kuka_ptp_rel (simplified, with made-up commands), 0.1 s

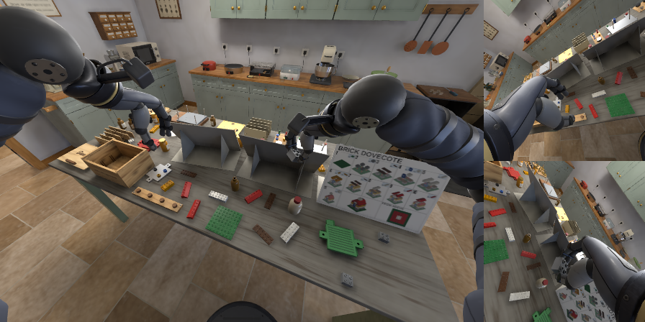R joints 86 49 -60 128 68 -94 54, 472 -150 423, 7 -4 -100, 96 29 5, 26, tips 15 25 124, 23 66 125, 6 66 125, -10 43 56, -22 42 51. L joints 93 55 -55 123 80 -101 54, 460 203 482, 0 0 -100, -99 15 0, 43, tips 15 -18 125, 24 -76 125, 6 -76 126, -10 -40 67, -21 -39 59. Torso joints 793. Base. Head 0 43. Camera 133 0 710, 73 0 -68, 0 -100 0

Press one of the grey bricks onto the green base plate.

R: PTP_REL {A1 -2.04, A2 -2.54, A3 -2.73, A4 0.04, A5 -4.84, A6 1.86, A7 -0.88}
R: GRIP(10.9)
R: SET_thumb({thumb_x 1.0, thumb_y 3.0, thumb_z -2.0})
R: SET_index({index_x 0.0, index_y -2.0, index_z 0.0})
R: SET_middle({middle_x -0.5, middle_y -2.8, middle_z -1.1})
L: PTP_REL {A1 -0.04, A2 0.06, A3 0.01, A4 -0.03, A5 -0.01, A6 0.05, A7 -0.07}
L: GRIP(43.1)
